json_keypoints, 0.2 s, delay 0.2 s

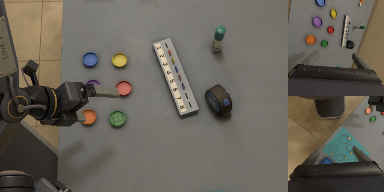R 441 59 1036, 0 0 -100, 0 100 0, 110. L 321 311 896, 37 61 -71, 37 60 71, 110. Camera 634 100 1871, -24 28 -93, 77 64 0
{"right": {"points": [441.6, 59.5, 1156.0, 441.4, -5.6, 1036.1, 441.3, 124.4, 1035.9]}, "left": {"points": [276.8, 238.0, 980.9, 345.4, 349.5, 942.3, 296.8, 271.8, 850.1]}}

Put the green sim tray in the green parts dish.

{"done": true}
